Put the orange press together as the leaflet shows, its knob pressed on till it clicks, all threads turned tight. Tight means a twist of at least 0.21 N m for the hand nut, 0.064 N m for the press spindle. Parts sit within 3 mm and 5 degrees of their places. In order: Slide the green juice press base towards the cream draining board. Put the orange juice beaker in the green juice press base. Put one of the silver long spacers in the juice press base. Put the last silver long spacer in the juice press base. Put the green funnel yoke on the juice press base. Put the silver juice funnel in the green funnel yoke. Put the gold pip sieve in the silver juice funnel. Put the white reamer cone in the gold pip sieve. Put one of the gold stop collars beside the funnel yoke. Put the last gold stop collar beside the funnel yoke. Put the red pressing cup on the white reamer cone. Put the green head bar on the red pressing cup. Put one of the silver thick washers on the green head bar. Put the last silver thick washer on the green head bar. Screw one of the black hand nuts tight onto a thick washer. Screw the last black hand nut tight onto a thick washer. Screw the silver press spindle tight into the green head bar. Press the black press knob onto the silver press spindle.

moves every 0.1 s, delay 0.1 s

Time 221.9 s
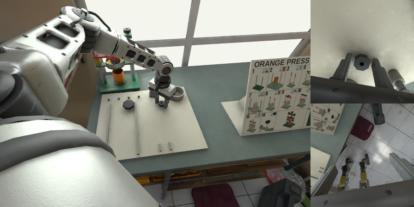C548 R614537284500600500575500434110e604496214 L505634369500600500420500561029e450538345 E541548

L500500500500500500490
L500500500500500500490
L500500500500500500490
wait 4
L498490500500499500500
L496480501500496500500e492487500
L491473502500491500500
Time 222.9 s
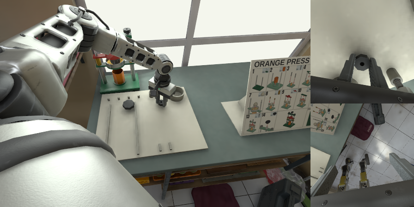C548 R614538284500600500575500434110e604496214 L505631369500600500420500559029e449537345 E541548

L484471502500486500500
L481470503500483500500
L480470504500482500500
L480471504500482500500
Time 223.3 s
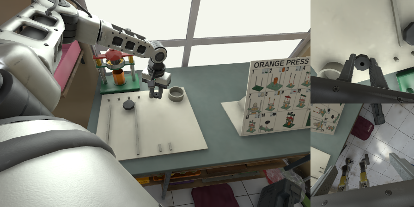C548 R614538284500600500575500434110e604496214 L498619370500600500409500541029e440531344 E541548

L479471505500482500500
L477470507500482500500
L476469509499482500500
L474468511499482500500e480491490
